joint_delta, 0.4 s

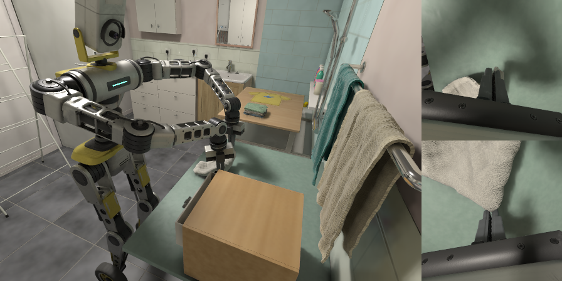R joints 73 -4 -88 56 -110 77 122, 519 67 906, 12 7 -99, 87 48 14, 3. L joints 90 48 -112 87 -92 66 124, 498 279 916, 7 1 -100, 99 -12 6, 3. Torso joints 480. Base. Camera 735 -628 1466, -31 81 -50, 92 38 4

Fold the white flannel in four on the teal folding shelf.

R463470489378455357412499 L452407502322543468414501 B500500500
